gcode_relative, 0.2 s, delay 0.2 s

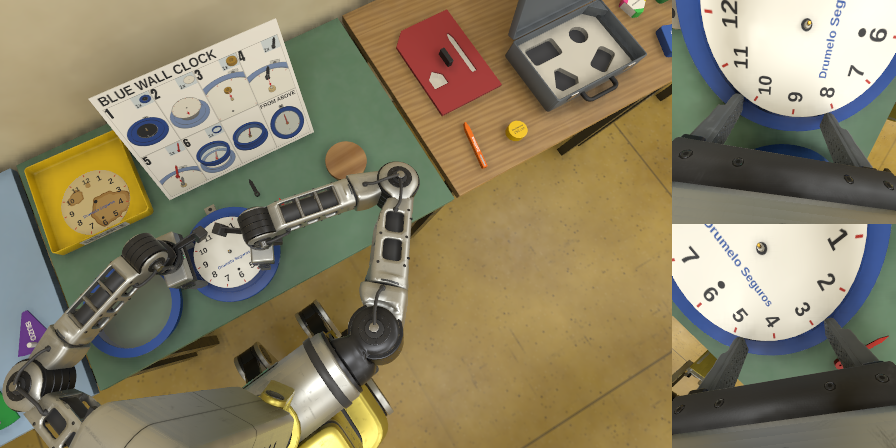R 351 -138 41, 5 9 -99, 88 -48 0, 90. L 411 22 41, -3 -9 -100, -98 21 1, 90. Base. Camera 114 -180 961, 19 -14 -97, -58 -81 0

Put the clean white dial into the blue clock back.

T1 G91 G1 X-0.7 Y-1.9 Z-3.4 A0.0 B0.0 C0.0 S89.4
T2 G91 G1 X0.5 Y0.9 Z-3.7 A0.0 B0.0 C0.0 S89.9
